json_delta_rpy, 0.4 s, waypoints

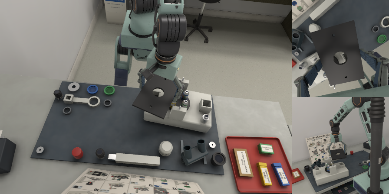R 443 98 192, 1 0 -100, -34 -94 0, 123. Base. Camera 862 56 767, -56 -1 -83, -9 99 5

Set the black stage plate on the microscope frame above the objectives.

{"arm": {"position": {"x": -30.4, "y": 86.0, "z": 13.0}, "rotation": {"roll": 0.3, "pitch": 0.1, "yaw": 12.5}, "grip": 0.79}}
